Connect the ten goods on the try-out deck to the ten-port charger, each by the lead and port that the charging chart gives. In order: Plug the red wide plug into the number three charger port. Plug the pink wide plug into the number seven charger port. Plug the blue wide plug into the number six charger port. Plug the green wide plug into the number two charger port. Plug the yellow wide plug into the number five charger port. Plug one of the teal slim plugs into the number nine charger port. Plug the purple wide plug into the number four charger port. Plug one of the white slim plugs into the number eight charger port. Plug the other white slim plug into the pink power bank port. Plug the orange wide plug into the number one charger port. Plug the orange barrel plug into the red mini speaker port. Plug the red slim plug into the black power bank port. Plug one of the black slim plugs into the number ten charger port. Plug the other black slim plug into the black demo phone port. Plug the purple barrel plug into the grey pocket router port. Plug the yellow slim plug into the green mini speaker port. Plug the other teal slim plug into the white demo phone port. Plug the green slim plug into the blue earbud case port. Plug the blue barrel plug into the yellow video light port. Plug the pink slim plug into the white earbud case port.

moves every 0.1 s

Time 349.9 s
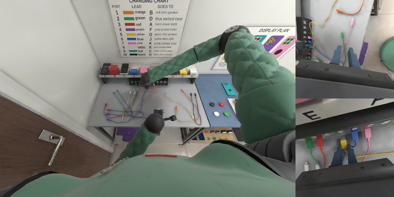C555 R496681411499590543600500503015e598558374 L520656324523582553495555417021e435684223 E491554

R500498507502503500500e493502502
R499499508502503500500
R499499507
hold
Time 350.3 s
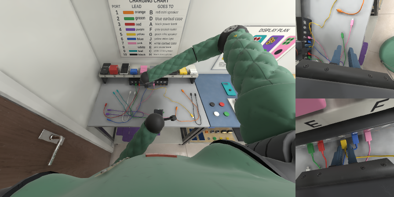C555 R496681414500590544600500500015e597558374 L520656324523582553495555417021e435685223 E491554

hold
hold
R500499505
R500499508
R500499509
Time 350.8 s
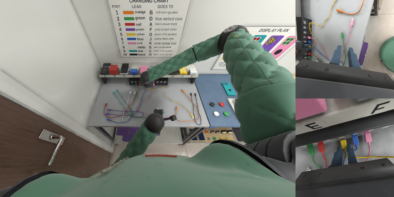C555 R496680415500590544600500500015e597558374 L520656324523582553495555417021e435685224 E491554

R500499510
hold
hold
R500499502
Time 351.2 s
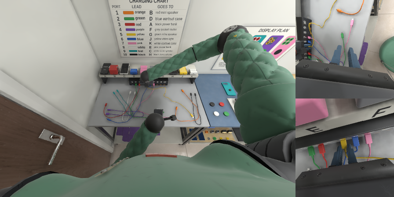C555 R496680417500590543600500500015e597558375 L520656325523582553495555417021e435685224 E491554

R500499500
R500499499
hold
hold
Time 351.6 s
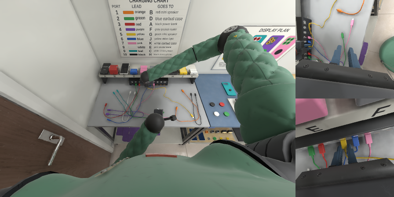C555 R496681416500590544600500500015e597558374 L520656324523582553495555417021e435684223 E491554

L491508489495499502500
L483518481489497503500
L478526475487495502500
L477528472488494500500
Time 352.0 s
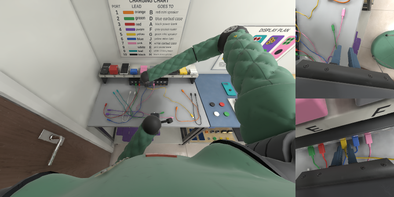C555 R496681416500590545600500500015e597558374 L514664316519589541498542409021e433684217 E491554

L476530471490494500500
L477529471491494500500e488494462
L480526473493495502500
L483521476495496503500
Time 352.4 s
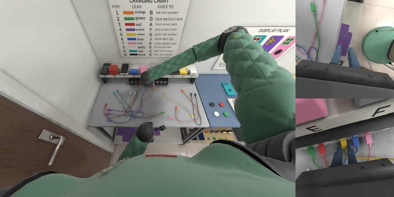C555 R496681416500590545600500500015e598558374 L505677305515594532505531405021e428682201 E491554

L490511487
L496503495499499501500
hold
hold
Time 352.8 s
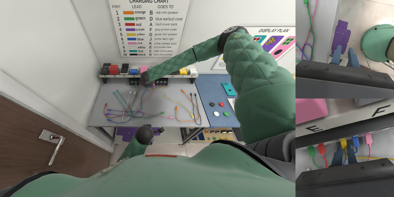C555 R496681416500589545600500500015e598558374 L503679303513594530506530405021e426681197 E491554

hold
hold
L499499500
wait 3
R500499499500500500510
hold
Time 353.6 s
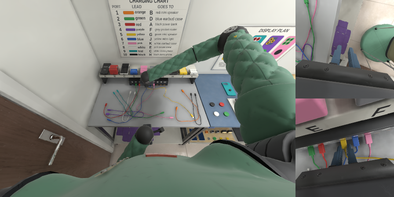C555 R496681416500590545600500500015e598558374 L503679303513594530506530405021e426681197 E491554

hold
hold
hold
hold
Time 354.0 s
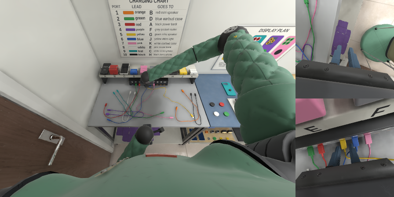C555 R496681416500590545600500500025e598558374 L503679303513594530506530405021e425681197 E491554

R499492493
R499481483e502489500
R498473470500498500500e505485499
R495472459500494499500e508486498
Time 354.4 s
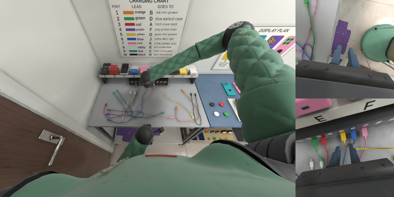C555 R496673407499589545600500502025e600554373 L503679303513594530506530405021e426681197 E491554

R482478461500491500496e495489502
R462487476501488500500e474495508 Le502502505
R446496490501486500500e458500512
R439498498500484500500e454501512 Le501498503
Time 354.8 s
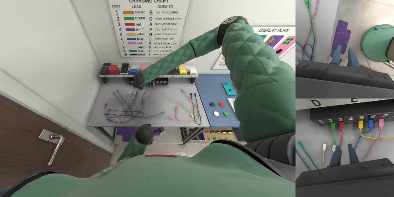C555 R479668399491589545598500520021e592550376 L503678303513594530506530405021e425681198 E491554

R440501500500483500500e454502510
R442499501501482500500e455502508 Le501498503
R443500501501483500500e456505506
R443498502501484501500e454502505
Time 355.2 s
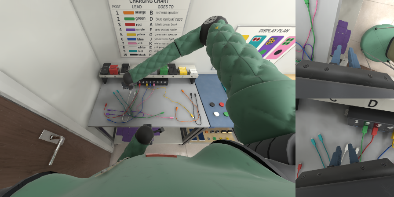C555 R455670399480589541590500544021e573551379 L503679303513594530506530405021e426681197 E491554

R442502502501485501500e453505503 Le501502504
R445502503501487501500e456507501
R455505502500490501500e462508500 Le500495502
R469514500500492500500
